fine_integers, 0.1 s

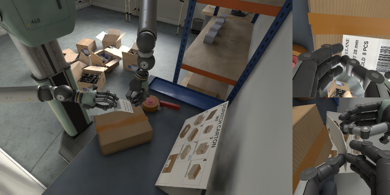R 458 -5 204, 82 51 -26, 22 13 97, 0, tips 0 0 141, 23 23 146, 0 13 144, -23 23 147. L 519 79 197, -14 -20 -97, -55 -80 24, 0, tips 0 7 145, 23 -6 146, 0 -7 147, -23 -3 146. Base. Camera 860 -330 776, -38 58 -72, 82 58 4
45827,-484,20423,10222,18450,14208,0,0,-31,14070,2303,2285,14637,0,1280,14356,-2303,2289,14666,51860,7936,19748,27760,-8649,-1125,0,0,702,14484,2303,-590,14592,0,-743,14744,-2303,-260,14602,0,0,0

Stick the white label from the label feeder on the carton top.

45831,-436,20084,10226,18451,14207,0,0,533,13694,2303,2317,14646,0,352,14004,-2303,2269,14728,51821,7890,19703,27814,-8663,-1094,0,0,481,14380,2303,-578,14595,0,-433,14634,-2303,-226,14586,4,4,4
